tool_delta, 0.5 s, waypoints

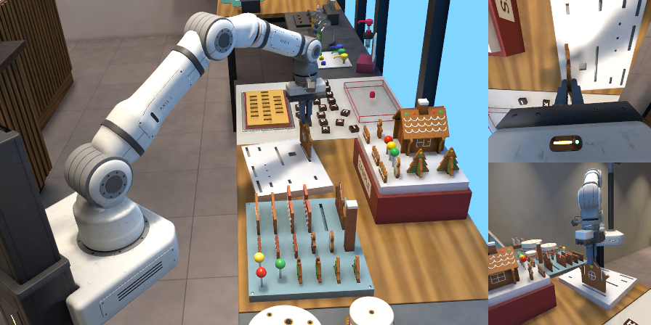R 144 749 1405, 0 100 -1, -99 0 -16, 6. Base. Camera 874, -3 54 84, 100 6 0

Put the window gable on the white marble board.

R499499517500500500494 B500500500
